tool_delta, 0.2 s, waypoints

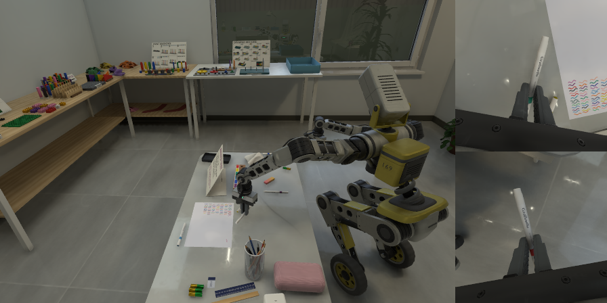R 555 866 1525, 0 100 0, -44 0 90, 10. L 51 865 955, 0 100 0, -84 0 55, 10. Base. Camera 919, -2 49 87, 100 4 0

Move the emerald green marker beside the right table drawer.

R500500500500500500490 L500500516500500500490 B500500500
